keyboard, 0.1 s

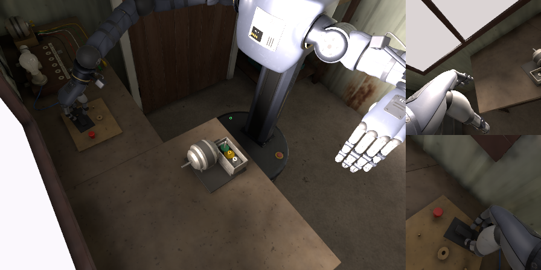R -405 789 641, -1 100 0, -75 0 -66, 14, tips 15 26 124, 15 67 126, 6 44 74, -10 40 66, -21 39 59. L 357 481 336, 0 100 0, 71 0 71, 96, tips 15 12 123, 21 -106 124, 4 -106 125, -13 -107 122, -28 -104 102. Base. Camera 1652, 4 81 58, 100 -5 0

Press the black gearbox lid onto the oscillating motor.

R> f4
